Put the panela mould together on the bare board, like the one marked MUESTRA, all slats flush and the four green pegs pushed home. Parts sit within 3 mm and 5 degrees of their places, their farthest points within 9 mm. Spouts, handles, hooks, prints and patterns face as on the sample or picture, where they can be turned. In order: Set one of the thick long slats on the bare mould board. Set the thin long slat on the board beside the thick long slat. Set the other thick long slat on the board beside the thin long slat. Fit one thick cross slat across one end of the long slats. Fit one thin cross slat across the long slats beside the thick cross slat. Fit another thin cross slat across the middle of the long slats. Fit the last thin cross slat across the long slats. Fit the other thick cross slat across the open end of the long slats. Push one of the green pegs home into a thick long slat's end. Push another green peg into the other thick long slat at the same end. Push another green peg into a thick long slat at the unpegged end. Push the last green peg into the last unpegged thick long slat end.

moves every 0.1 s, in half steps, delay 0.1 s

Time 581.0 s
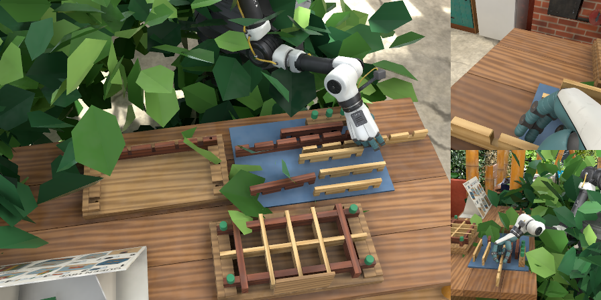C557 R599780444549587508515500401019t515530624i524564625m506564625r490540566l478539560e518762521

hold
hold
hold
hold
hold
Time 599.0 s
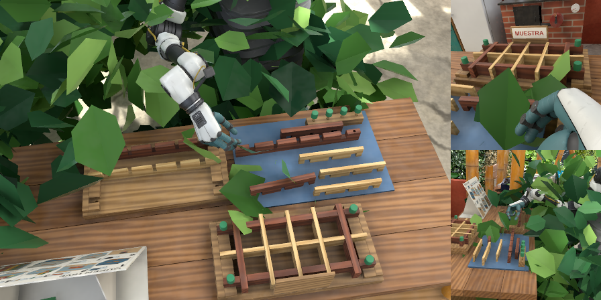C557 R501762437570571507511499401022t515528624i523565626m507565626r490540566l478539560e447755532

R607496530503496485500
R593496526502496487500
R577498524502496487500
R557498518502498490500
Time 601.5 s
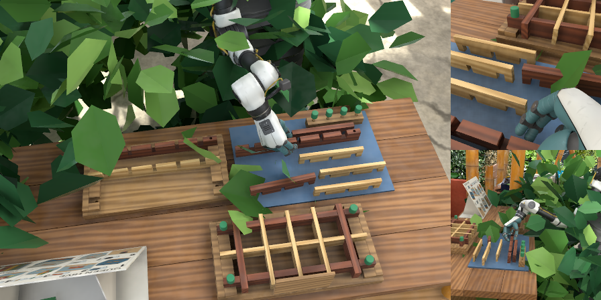C557 R537780443551583523515518403022t515528624i523565626m507565626r490540566l478539560e495759531

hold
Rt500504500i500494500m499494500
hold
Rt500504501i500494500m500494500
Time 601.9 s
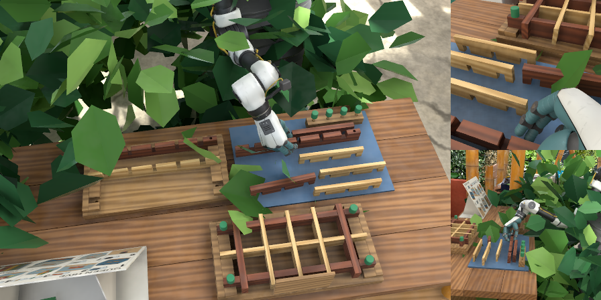C557 R537780443551583523515517403016t515531624i524561626m506561626r490540566l478539560e495759531

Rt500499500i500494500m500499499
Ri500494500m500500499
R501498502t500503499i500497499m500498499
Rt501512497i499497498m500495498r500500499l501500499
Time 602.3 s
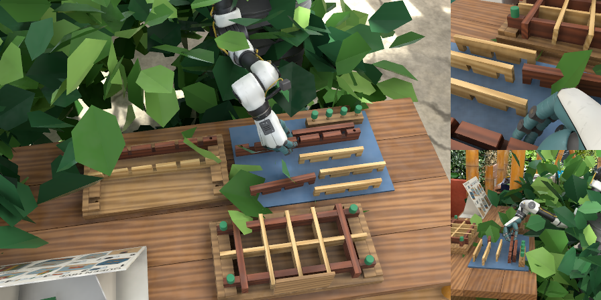C557 R537780443551583523515517403015t515528625i524557626m506560625r490540566l478539560e495759531

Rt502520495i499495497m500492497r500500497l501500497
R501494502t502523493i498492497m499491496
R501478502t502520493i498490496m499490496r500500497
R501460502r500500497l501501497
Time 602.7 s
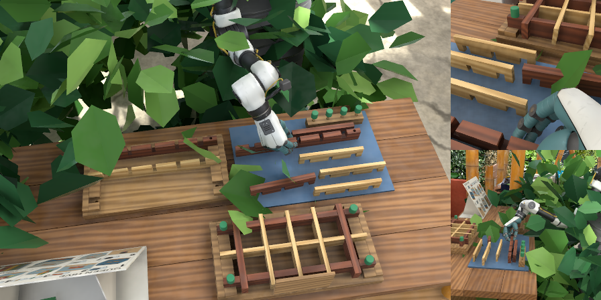C557 R537779443551583523515518403011t515533624i524558626m506559625r490540563l479539557e495759531

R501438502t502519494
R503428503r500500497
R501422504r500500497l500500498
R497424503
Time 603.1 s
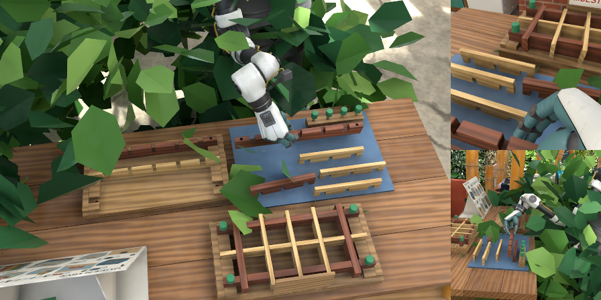C557 R537767443551583523515517403011t515532625i524558625m506559625r490540560l479540554e497756528

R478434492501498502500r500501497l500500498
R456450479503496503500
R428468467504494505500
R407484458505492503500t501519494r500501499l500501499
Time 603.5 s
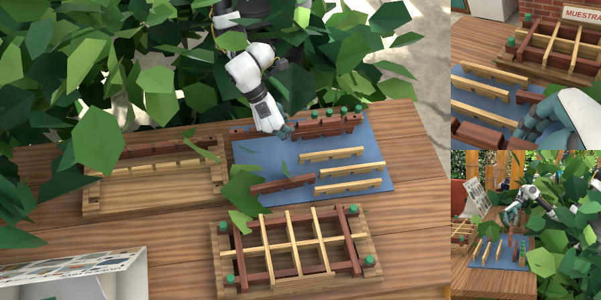C557 R529757439549583525517519403011t515532625i524558625m506559625r490541557l479540552e490753519

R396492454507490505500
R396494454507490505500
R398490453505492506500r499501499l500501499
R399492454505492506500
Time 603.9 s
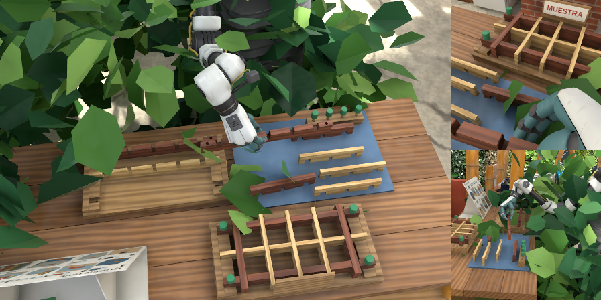C557 R508756430545584532522524406011t515532625i524558625m506559625r490541557l478541551e472745509

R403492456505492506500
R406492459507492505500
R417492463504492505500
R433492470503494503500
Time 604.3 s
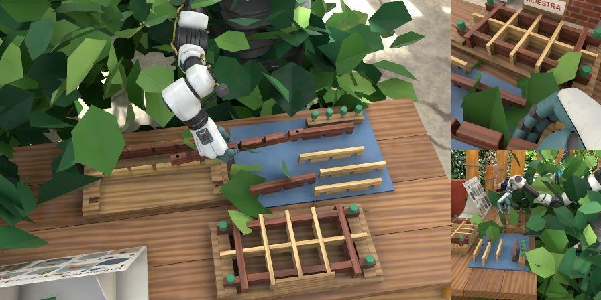C557 R489755421540583538527529408011t515532625i524558625m506559625r490542556l478542551e463734501

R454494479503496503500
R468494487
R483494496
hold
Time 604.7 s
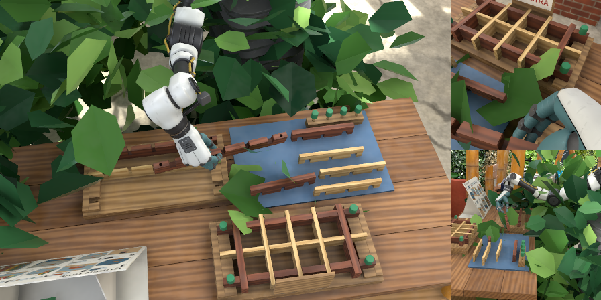C557 R481755418538583540528531409011t515532625i524558625m506559625r490542556l478542551e461728498

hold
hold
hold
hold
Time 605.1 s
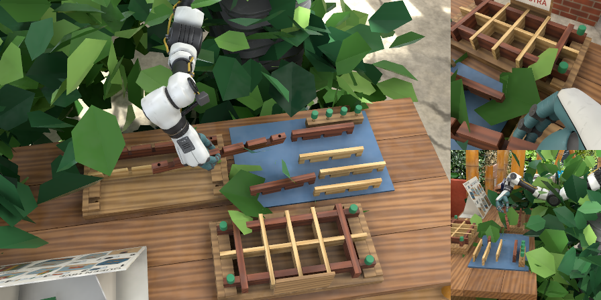C557 R481755418538583540528531409011t515532625i524558625m506559625r490542556l478542551e461728498

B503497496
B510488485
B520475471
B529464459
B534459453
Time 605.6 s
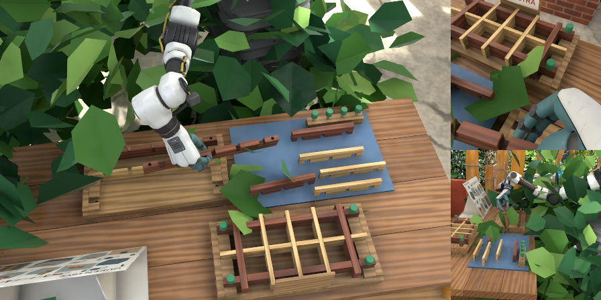C557 R468754414540584537523530407011t515532625i524558625m506559625r490542556l478542551e448728492

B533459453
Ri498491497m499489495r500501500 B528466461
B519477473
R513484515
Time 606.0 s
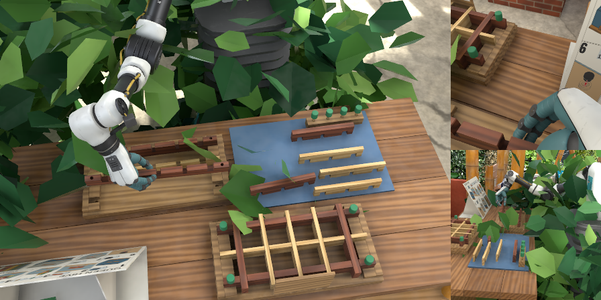C557 R433756402545583533511531406011t515532625i523558625m506559625r490542556l478542551e427729486

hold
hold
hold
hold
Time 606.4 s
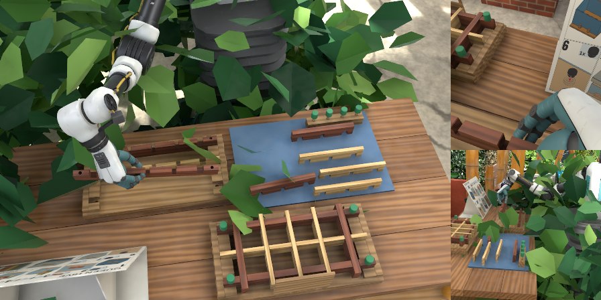C557 R433754404545584531510530405011t515532625i523558626m505558625r490543556l478542551e427728486

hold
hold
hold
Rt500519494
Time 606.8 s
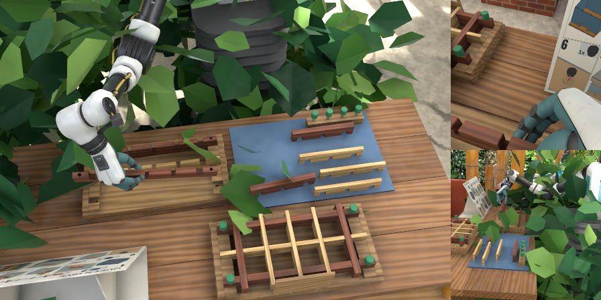C557 R431756403545583532510531405011t515532625i523558626m505558625r490543556l478542551e427728486

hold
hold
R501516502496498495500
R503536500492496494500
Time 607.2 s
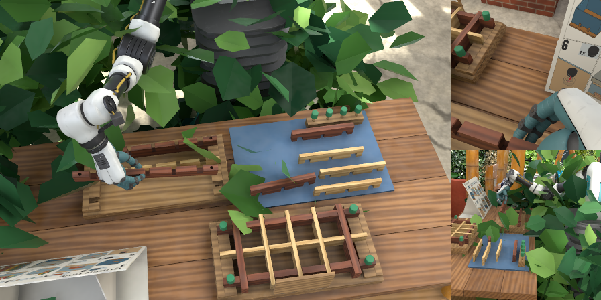C557 R431755403545583532510530405011t515532625i523558626m505558625r490543556l478542551e427728486

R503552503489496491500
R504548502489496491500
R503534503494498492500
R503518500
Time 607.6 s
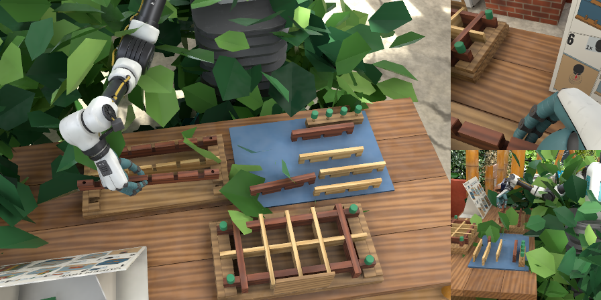C557 R432765403549582528515524404011t515532625i523558626m505558625r490543556l478542551e426732489

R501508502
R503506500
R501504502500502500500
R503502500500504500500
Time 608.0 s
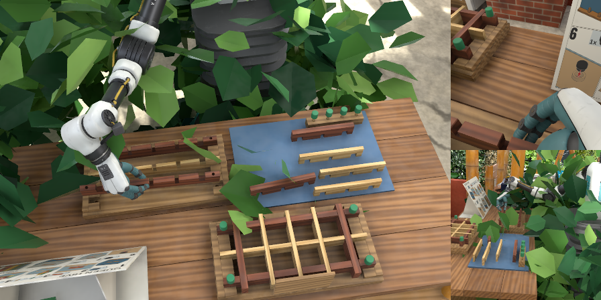C557 R432768402550582528515523404011t515532625i523558626m505558625r490543556l478542551e426732489

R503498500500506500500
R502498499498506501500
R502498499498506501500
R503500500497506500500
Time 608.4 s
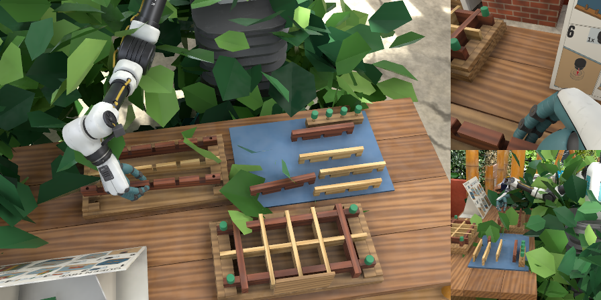C557 R432769402551582525511523403011t514532625i523558626m505558625r490543556l478542551e426733490

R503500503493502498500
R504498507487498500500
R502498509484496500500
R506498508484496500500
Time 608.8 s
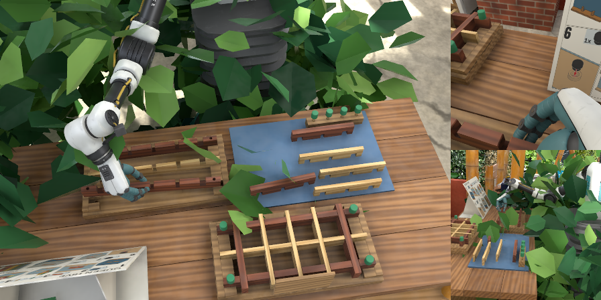C557 R432770402551584520511517402011t514532625i523558626m505558625r490543556l478542551e424737494

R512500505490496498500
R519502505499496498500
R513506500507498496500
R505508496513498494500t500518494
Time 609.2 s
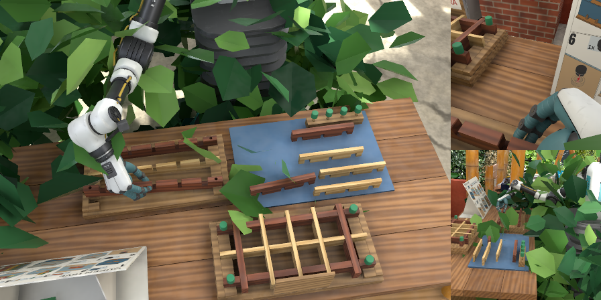C557 R434771402551584518513513402011t514532625i523558626m505558625r490543556l478542551e425738494

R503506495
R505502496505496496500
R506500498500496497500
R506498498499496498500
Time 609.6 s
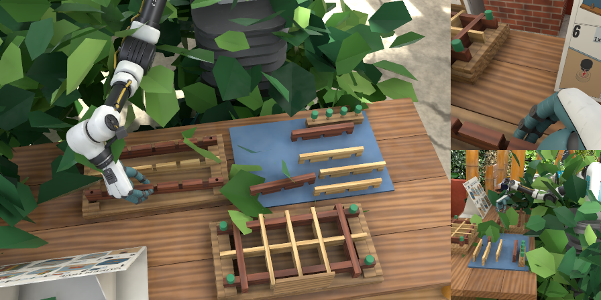C557 R434773401554581523515518403011t514532625i523558626m505558625r490543556l478542551e426734490

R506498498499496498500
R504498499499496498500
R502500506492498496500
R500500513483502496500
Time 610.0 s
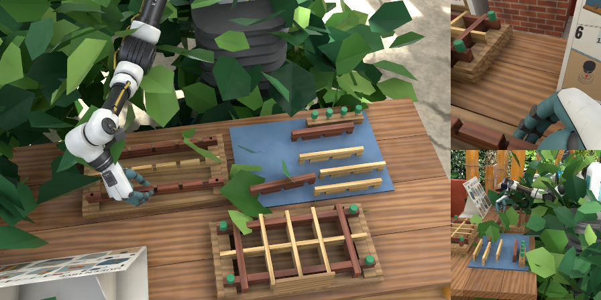C557 R434773400554581523518516403011t514532625i523558625m505558625r490543556l478542551e426733490

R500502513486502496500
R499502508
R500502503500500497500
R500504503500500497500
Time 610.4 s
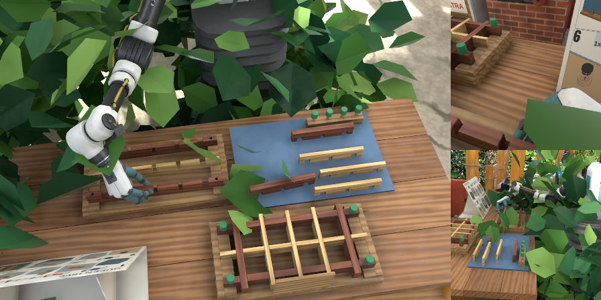C557 R434774401556581517517509402011t514532625i523558625m505558625r490543556l478542551e424737494

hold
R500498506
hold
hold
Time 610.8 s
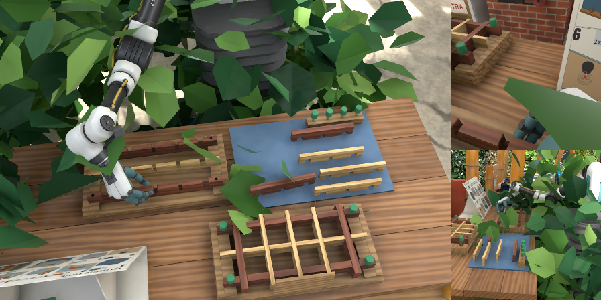C557 R434775401557580517517508402011t514532625i523558625m505558625r490543556l478542551e424736494

hold
R503498503t500510497i500495498m500495497
R503494503t499500500i500499500m500499500
R503480503t500498500i500502500m500502500
R503464503t500496500i500504500m500504500
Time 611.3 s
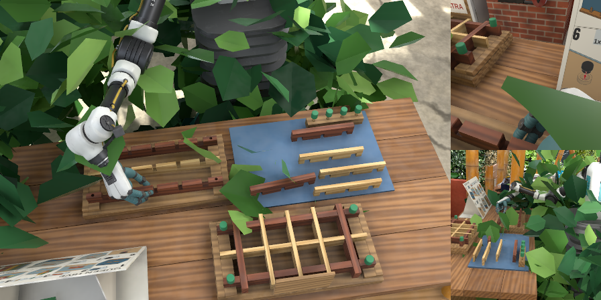C557 R434775401557580517517509402013t514530625i523558626m505559625r490543556l478542551e423736494

R500446503t501494500i500509500m500508500r500499502l500499501
R500438503500502497500t501496500i500508500m500507500r500499504l501498505
R495446497498506488500t501499500i500505500l500499504
R492460491496510480500m501501500r500499506l501498504
